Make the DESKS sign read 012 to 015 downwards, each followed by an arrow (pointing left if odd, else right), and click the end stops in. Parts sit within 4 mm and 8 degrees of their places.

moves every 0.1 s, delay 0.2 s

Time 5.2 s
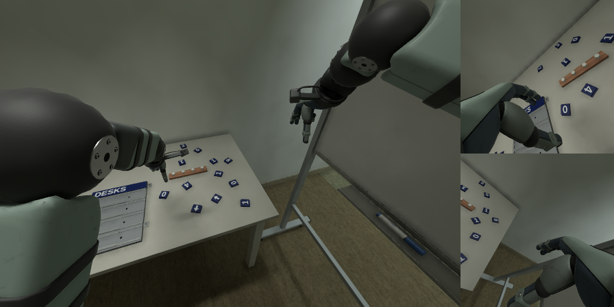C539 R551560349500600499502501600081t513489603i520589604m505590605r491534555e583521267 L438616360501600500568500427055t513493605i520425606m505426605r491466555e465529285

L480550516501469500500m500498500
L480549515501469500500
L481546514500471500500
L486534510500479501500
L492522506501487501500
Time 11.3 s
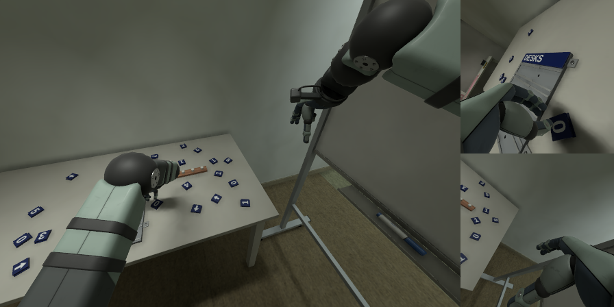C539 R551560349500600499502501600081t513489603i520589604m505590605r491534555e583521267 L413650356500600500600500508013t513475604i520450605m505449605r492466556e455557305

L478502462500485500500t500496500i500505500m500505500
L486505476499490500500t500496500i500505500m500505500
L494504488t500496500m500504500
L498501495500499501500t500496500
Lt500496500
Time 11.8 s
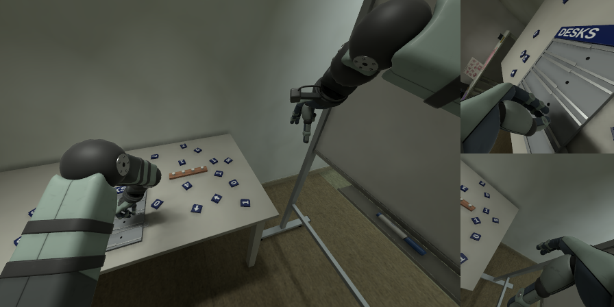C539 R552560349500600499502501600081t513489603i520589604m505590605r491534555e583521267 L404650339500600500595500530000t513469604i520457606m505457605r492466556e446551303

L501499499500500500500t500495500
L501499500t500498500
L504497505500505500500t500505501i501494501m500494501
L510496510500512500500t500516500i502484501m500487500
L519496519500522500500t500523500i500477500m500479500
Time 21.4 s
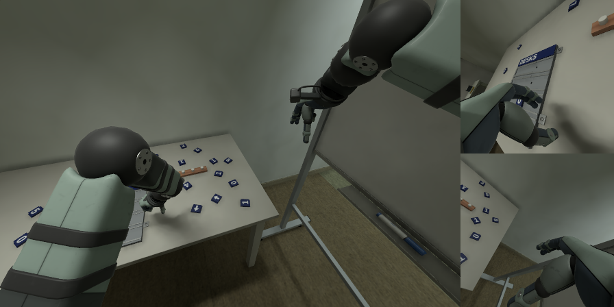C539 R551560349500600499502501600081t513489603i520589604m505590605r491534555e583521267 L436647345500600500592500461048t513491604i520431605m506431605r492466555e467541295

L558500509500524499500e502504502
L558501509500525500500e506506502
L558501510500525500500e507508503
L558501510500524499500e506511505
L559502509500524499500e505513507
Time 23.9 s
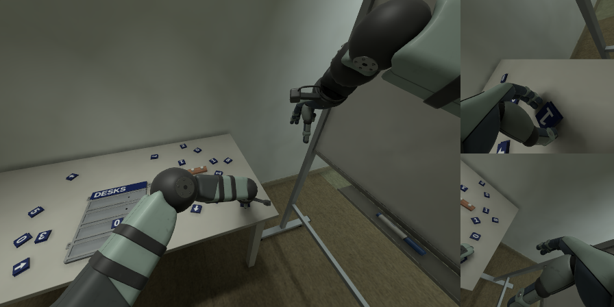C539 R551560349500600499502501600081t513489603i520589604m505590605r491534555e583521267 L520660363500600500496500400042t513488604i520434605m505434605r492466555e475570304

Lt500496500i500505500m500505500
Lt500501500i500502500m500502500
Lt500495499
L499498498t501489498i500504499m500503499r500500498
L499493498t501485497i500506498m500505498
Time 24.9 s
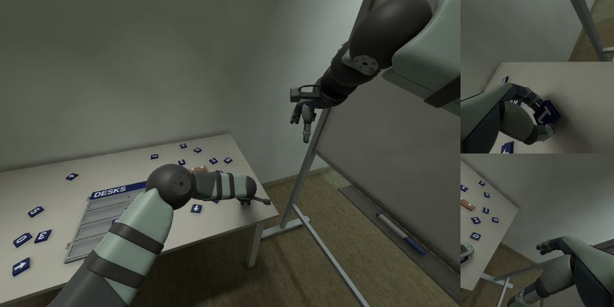C539 R551560349500600499502501600081t513489603i520589604m505590605r491534555e582521267 L520655362500600500488500401032t513483604i520439605m506439605r492466552e472564304

L501482476500535500500
L502488474500537499500r500499498
L502493474500537499500
L502495475500538500500
L502497475500538500500r500499498e483501502
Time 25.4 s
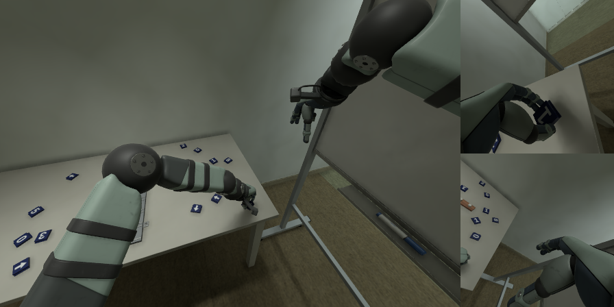C539 R551560349500600499502501600081t513489603i520589604m505590605r491534555e583521267 L522647350500600500433500426032t513483604i520439605m506439605r492465549e459552303

L502497474500537499500
L502498474499537499500
L502499474500538500500
L502500475500537500500
L502502475500537500500
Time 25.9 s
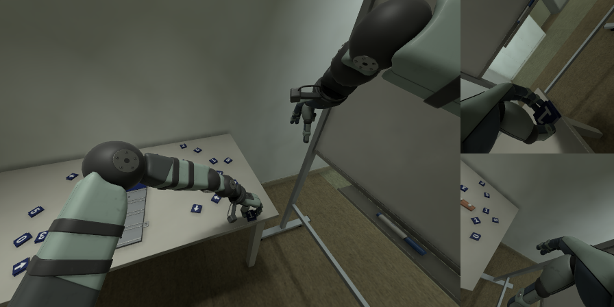C539 R551560349500600499502501600081t513489603i520589604m505590605r491534555e583521267 L523646336500600500401500487032t513483604i520439605m506439605r492464547e454552303

L503503475500536500500
L502503477500533500500
L501503482500525500500
L500503488500516500500
L500501494499508500500
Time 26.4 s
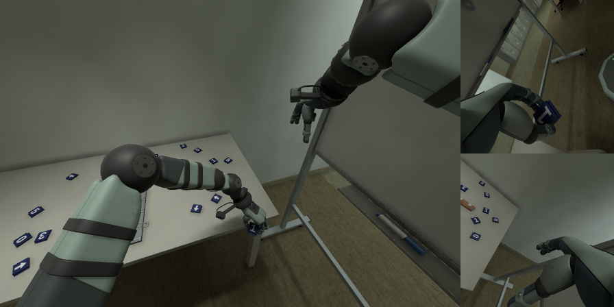C539 R551560349500600499502501600081t513489603i520589604m505590605r491534555e583521267 L525647325500600500411500546032t513483604i520439605m506439605r492464547e461555304

hold
hold
hold
B502501505
B506502515
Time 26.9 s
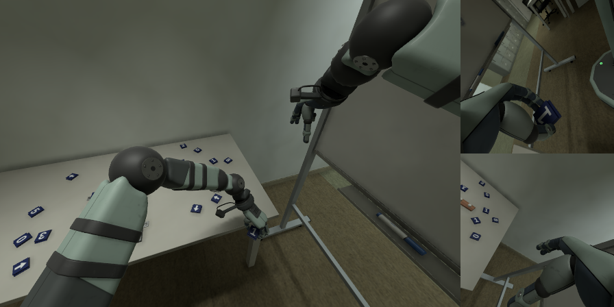C539 R551560349500600499502501600081t513489603i520589604m505590605r491534555e583521267 L525648323500600499415500553032t513483604i520439605m506439605r492464547e462556304

B511503527
B516505537
B520507547
L498500500 B523508555
B526510563
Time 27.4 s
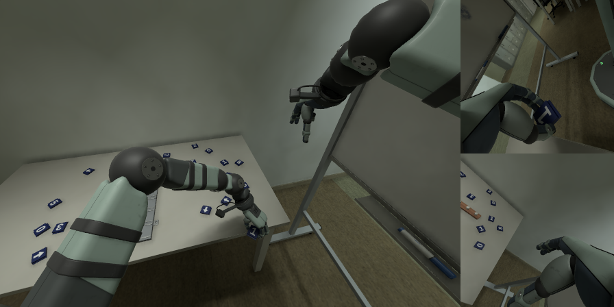C539 R551560349500600499502501600081t513489603i520589604m505590605r491534555e582521268 L524648324500600499415500552032t513483604i520439605m506439605r492464547e462556304

B528511569
B530512573
B532512578
B533512579
B533513580
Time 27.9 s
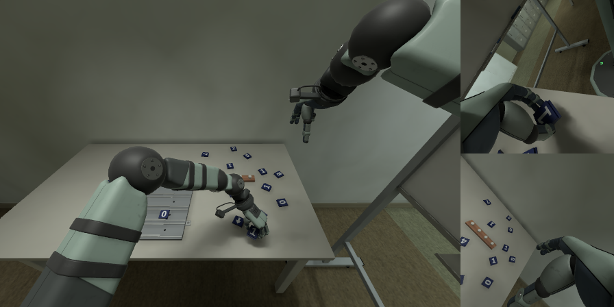C539 R551560349500600499502501600081t513489603i520589604m505590605r491534555e582521267 L525648323500600499415500552032t513483604i520439605m506439605r492464547e462556304

B532513579
L499499498501500500500 B531512577
B530511573
B528510567
B525509560
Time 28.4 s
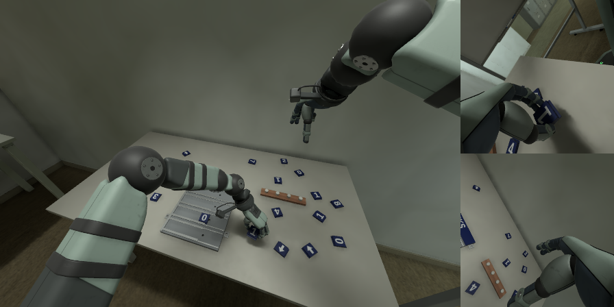C539 R551560349500600499502501600081t513489603i520589604m505590605r491534555e583521267 L525648323500600500415500552032t513483604i520439605m506439605r492464547e462555303

B521508553
B517506543
B514505533
B510503522
B505502512
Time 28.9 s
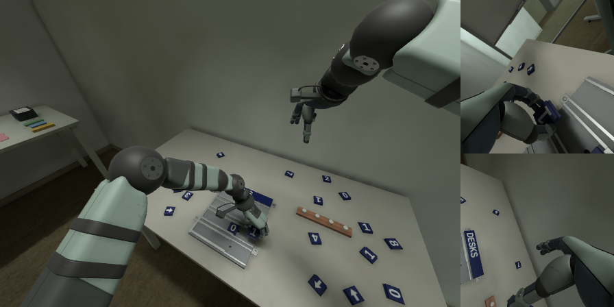C539 R552560349501600499502501600081t513489603i520589604m505590605r491534555e583521266 L525648323500600500415500552032t513483604i520439605m506439605r492464547e463555303

hold
hold
hold
hold
hold
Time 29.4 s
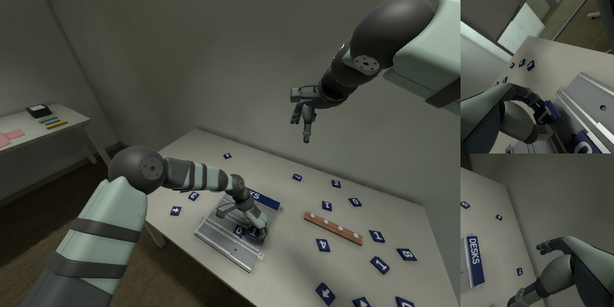C539 R551560349500600499502501600081t513489603i520589604m505590605r491534555e583521267 L525648323500600500415500552032t513483604i520439605m506439605r492464547e462555304

hold
L499499499t502486497r500499500
hold
hold
R500501498i500499501
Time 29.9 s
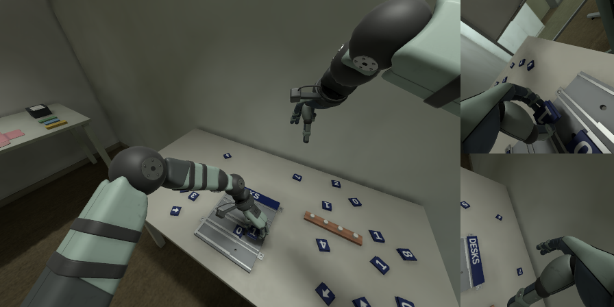C539 R551560349500600499502501600081t513489603i520589604m505590605r491534555e583521267 L525648323500600500415500552032t513483604i520439606m506439605r492464547e462555304

R502507496501504500500t500503501i500494501m500496500
R506517493501509501500t500507501i500490501m500493500
R512531487501517500500t500510501i500490500m500490500
R518545482500524500500t500506500m500495500e510503497
R520553480500527500500t500504500i500500499m500495500e505501498
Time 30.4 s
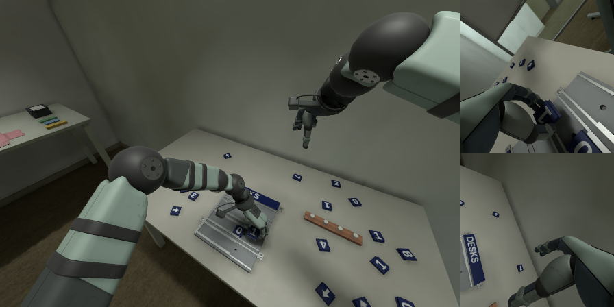C539 R555567346500600500516500599071t513496605i520578606m505583605r491534555e587522266 L525648323500600500415500552032t514483604i520439606m506439605r492463547e462555304

R521555479500529500500t500501500i500501500m500499500e499501502
R521556479500530500500t500511501i500495500m500494500r500500499e491500507
R521557479500530500500t500502500i500499500m500499500r500500501e487501512
R522556479500530501500t500505500i500498500m500497500r500500501e483502517
R522556479500530501500t500497500i500502500m501500500e479504522
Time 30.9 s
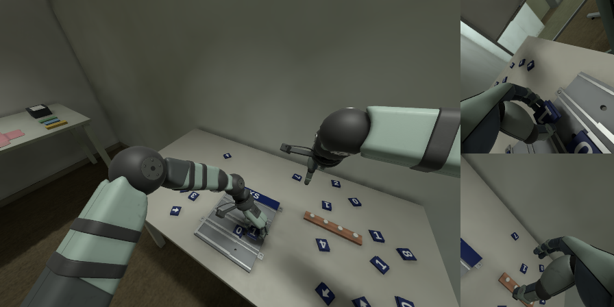C539 R566597336500600500563500578058t513505605i520574605m505576605r491534555e585522268 L525648323500600500415500552032t514483604i520439606m506439605r492463547e462555304

R522555479500529500500t500498500m500499500e480510528
R522556478500530500500
R522556479500530500500e489527535
R522557479500530500500e488529534
R521553480500528500500
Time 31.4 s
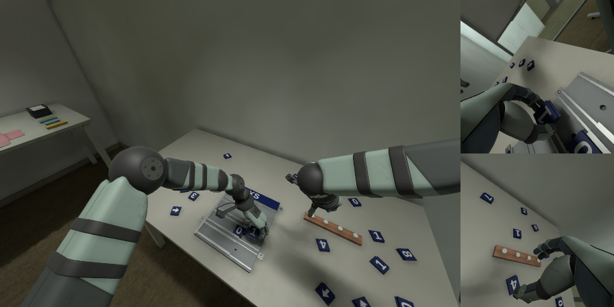C539 R579628325500600500594500533061t513503605i520576605m505576605r491534556e578530282 L525648323500600500415500552032t514483604i520439606m506439605r492463547e463555304

R519549481501526500500
R515537485501520500500m500501500
R510523490500513500500
R504510495500506500500
R500502498500502500500
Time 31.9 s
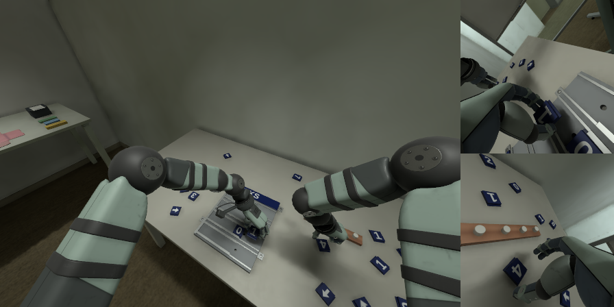C539 R588650316500600500600500493061t513503605i520576605m505576605r491534556e577545294 L525648323500600500415500552032t514483604i520439606m506439605r492463547e462555303

hold
hold
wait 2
Lt500486497m499506499
R498498499
hold
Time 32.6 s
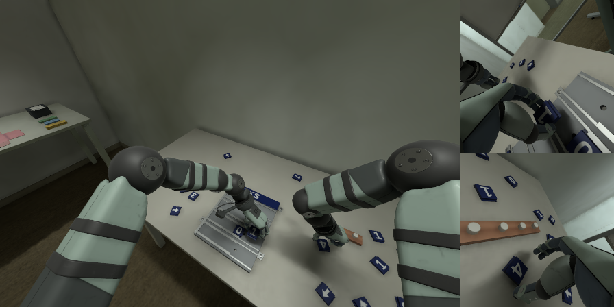C539 R588651316500600500600500491061t513503605i520576605m505577605r491534556e577546294 L525648323500600500415500552032t514483604i520439606m506439605r492463547e462555303

hold
hold
R502506499
R503513500500499500500
R503517501
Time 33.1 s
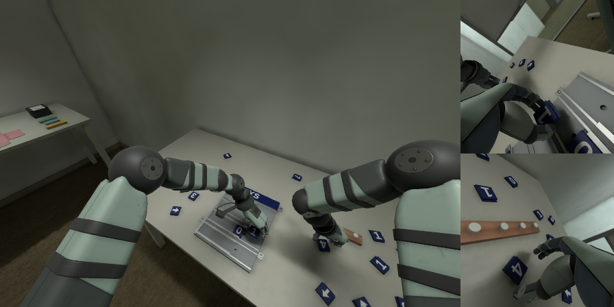C539 R588652316500600500600500491061t513503605i520576605m505577605r491534556e577546295 L525648323500600500415500552032t513483604i520439606m505439605r492463547e462555304

R501516501
R500512499
R499508499
R499505499
R499503499
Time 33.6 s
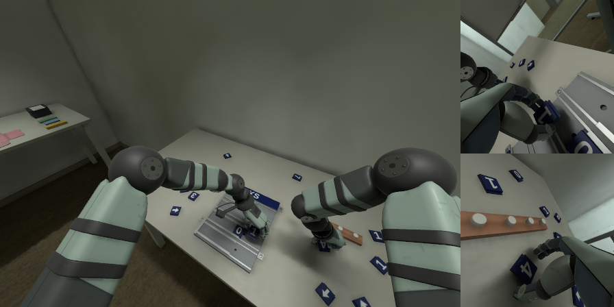C539 R589659316500600500600500492061t513503605i520576605m505577605r491534556e577552298 L525648323500600500415500552032t513483604i520439606m505439605r492463547e462555303

hold
hold
hold
R499501499
R500502499
hold
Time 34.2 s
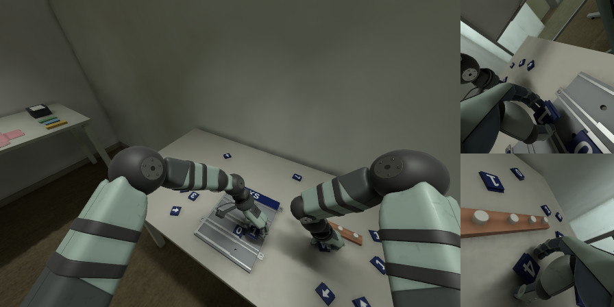C539 R589661317500600500600500492061t513503605i520576605m505577605r491534556e577553298 L525648323500600500415500552032t513483604i520439606m505439605r492463547e462555303

hold
R499499499
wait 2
R499501499
R499502499
R499502499
hold
Rm500499501
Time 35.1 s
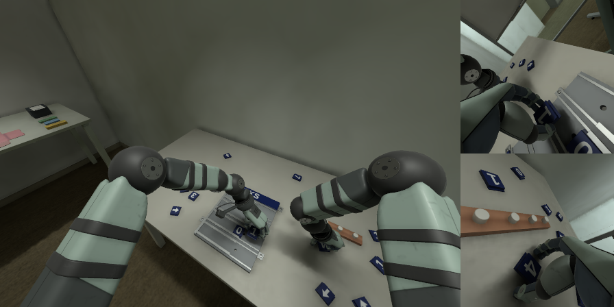C539 R589661317500600500600500492061t513503605i520576605m505577605r491534556e577554299 L525648323500600500415500552032t513483604i520439606m505439605r492463547e463555304

Rt500503500i500498500m500497500r500500499
Rt500508500i500496500m500495500r500500498 L500501499
R499499499t500514500i500493500m500492500r500500497 L500508497503500498500
R500496498t501515500i500493500m500492500 L501515495505501496500
Rt501513498i500492499m500492499r500500498 L501519495505501496500
Rt501511498i500491499m500491499r500500498 L500518497505500497500
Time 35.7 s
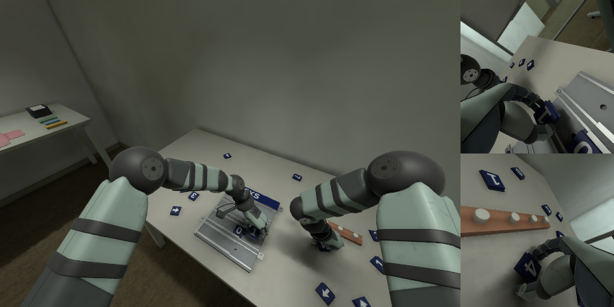C539 R589661317500600500600500492047t513511605i520571605m505571605r491534553e577553298 L525650323502600502415500552032t513483604i520439606m505439605r492463547e463556304

R499500499t499498500i500499500m500500501r500500503 L499513498
Rt499498501i500500501m500501501 L499506499
Rt500505499i500498500m500499500r500500502
R500500499t501512497i500493499m500494498r500500498
Rt501514497i499492499m500493499
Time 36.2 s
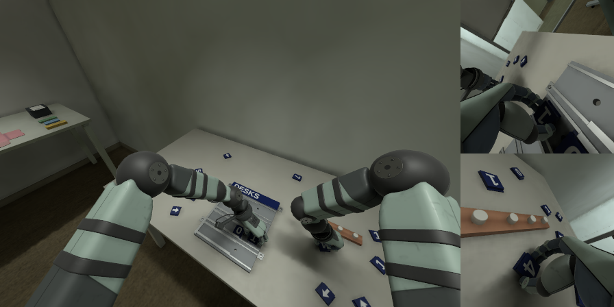C539 R589661316500600500600500492036t513517605i520566606m505566605r491534555e577553298 L525657322505600508415500553032t513483604i520439606m505439605r492463547e463559305

R499499499t500508498i499495499m500496499r500500499 L499500499
Rt500501500i500499500m500500501r500500501 L499501499
R499500500500499500500m500499500r500500502 L499502498
R499501500t501507499i500496500m500496499r500500501 L498502497
Rt501513497i499493499m500493498r500500498 L496502496
R500501499t501514497i499492499 L496502496499500501500
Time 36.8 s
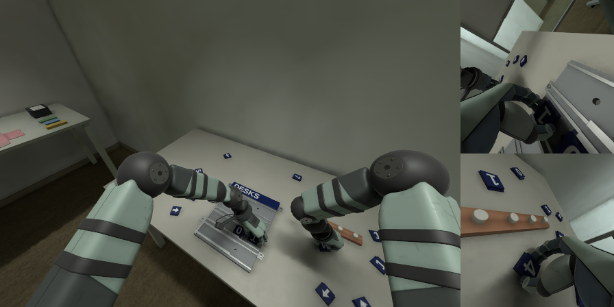C539 R589661317500600500600500493034t513518604i520565605m505565605r491534554e577553298 L525658322505600508415500553032t513483604i520439606m505439605r492463547e463559305

L496502497497500502500t501491499i500505499m500504499
Rr500500498 L496501499495500503500t501498500i500501500m500501500
Rr500500498 L496501501495500504500t500501500i500499500m500499500
Rr500500498 L497500502496500503500
R499498499 L496499503t500501500i500499500m500499500
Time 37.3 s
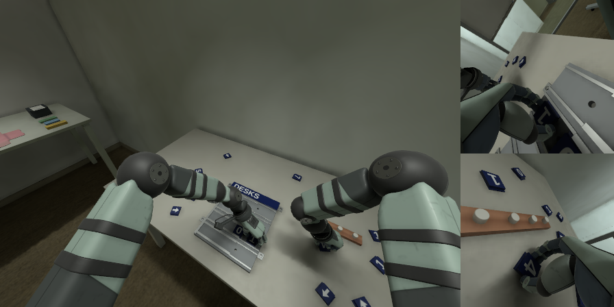C539 R589661317500600500600500493032t513519604i520564605m506564605r492534551e577554299 L524658322502600503415500553034t512484605i520438606m505438606r492463547e463560305

R499493499r500501498 L492498506499500501500m500499500
R498488499500498500500 L487498509t500504500i500497500m500496500
R496484499500493500500t501511498i500493499m500494499r500501498 L484498510t501506500i500494500m500494500r500501503
R493480499501485499500 L483499509t501505500r500502505
R487478499501474500500t501512497m499494499r500501499 L481499510r500502506
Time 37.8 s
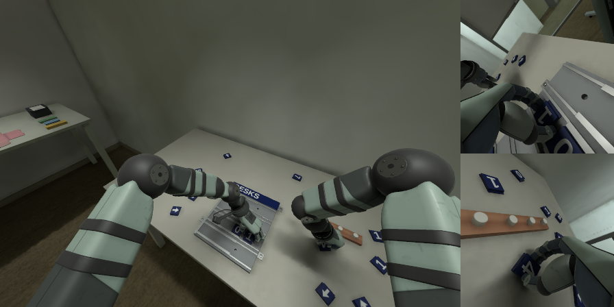C539 R589658317500600500600500495027t513523604i520562605m506563604r491535549e577550297 L520658325500600500415500553040t512487605i520435606m505434606r492463547e461561306

R482478500500466500500t502514496i499493499m499494499r500501499 L482499510r500501505
R480483500500462499500 L486499508
R480490500500461499500 L491498504r500500502
R480495501500462500500e516494490 L496493501
R480496501500464501500 L496488501m501500500
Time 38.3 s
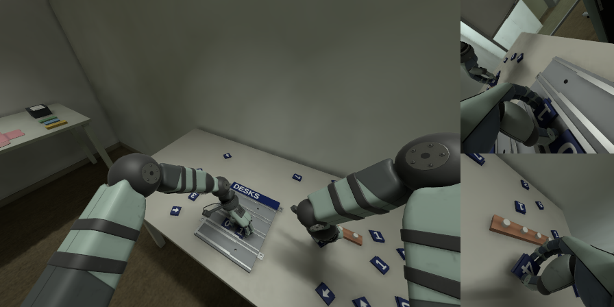C539 R581648317500600500587500549026t512522604i520561605m505561605r491536547e577539290 L512658330500600500415500553048t513491605i520431606m505431606r492466554e457562306

R481496500500465500500 L491484502500498500500
R480496499501466500500 L479482505500496500500
R479497500501468500500 L463482511500493500500
R479497500500469500500 L450485515500490500500
R479497501500470500500 L444489517500489500500
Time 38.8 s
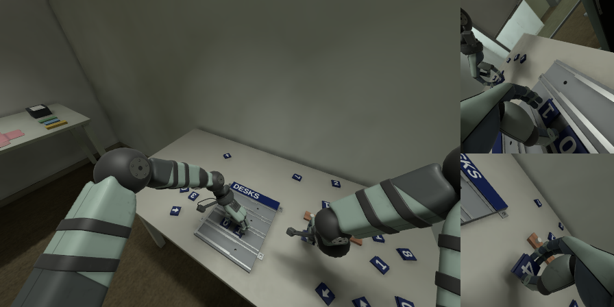C539 R571647318500600500540500592026t512522604i520561605m505561605r491536547e591539283 L505650332500600500413500549048t513491605i520431606m506431606r492466555e449555304

R479497501500471500500 L443493518500489500500
R480498501500472499500e531518484 L441496519500489500500
R480498500501473499500e523518488 L441500518500489500500
R480499500500475500500 L442503518500489500500
R480500500500477500500 L443505518500489500500
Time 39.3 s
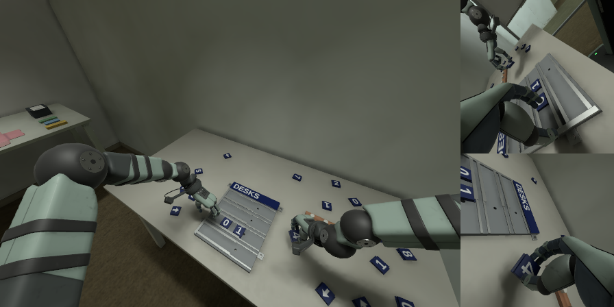C539 R560646319500600500488500599026t512522604i520561605m505561605r491536547e608546273 L475646342500600500405500530048t513491605i520431606m506431606r492466555e430553301

R480500500500478500500 L444508518500489500500
R480500500500479500500 L450510515500490500500
R480500500500480500500 L464509510500493500500
R481501500501482500500 L478507506500495500500
R481501500501484500500 L491503502
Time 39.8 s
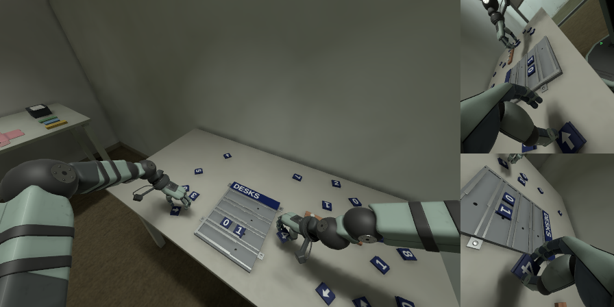C539 R550646319500600500449500586026t512522604i520561605m505561605r491536547e610549274 L447650351500600500401500512048t513491605i520431606m506431606r492466555e418562298

R481502500500485500500
R481502500500486500500
R481503500500488500500
R480503500500489500500
R481503500500490500500
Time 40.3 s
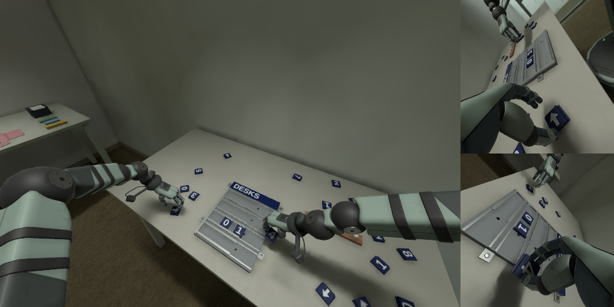C539 R539647320500600500426500568026t512522604i520561605m505561605r491536547e604550281 L443651352500600500400500509048t513491605i520431606m506431606r492466555e417563298

R481503500500492500500
R481504501500494500500
R481505500500495500500
R484505500500496500500
R488504500500497501500
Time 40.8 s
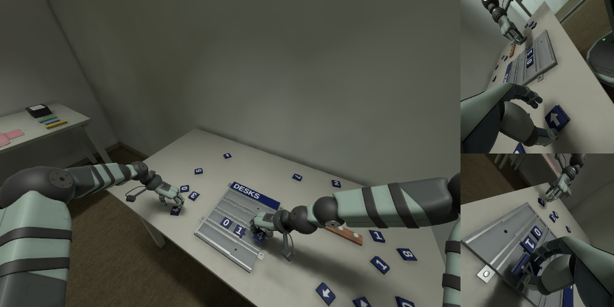C539 R529649320500600500417500556026t512522604i520561605m505561605r491536547e596551288 L443651352500600500400500509048t513491605i520431606m506431606r492466555e417563298

R493502500
R498501499
R500500499
hold
hold
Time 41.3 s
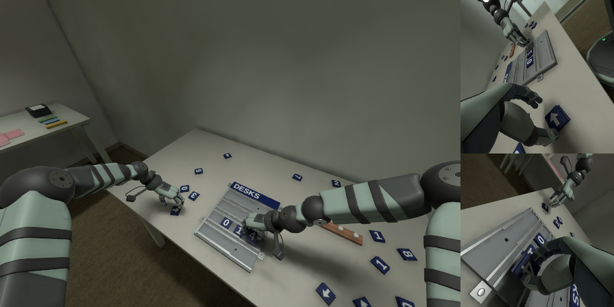C539 R524651320499600500415500553026t512522604i520561605m505561605r491536547e593552291 L443651352500600500400500509048t513491605i520431606m506431606r492466555e417563298

hold
hold
R502500499
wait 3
R503504499502502498500 L501507500
R506509500504504497500 L502514500501501500500
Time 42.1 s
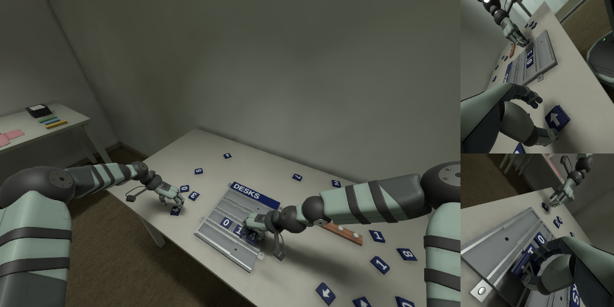C539 R524651320499600500415500553026t512522604i520561605m505561605r491536547e594552291 L443651352500600500400500509048t513491605i520431606m506431606r492466555e417563298

R506512500504503498500 L502517500
R503511500503502498500e501512505 L501516500t500498500i500501500m500502500
R502509499502501499500e499511505 L500512499t500495500i500504500m500506500
R500507499e499507504 L500508498i500505500
R499504498 Lt500495500i500505500m500506500
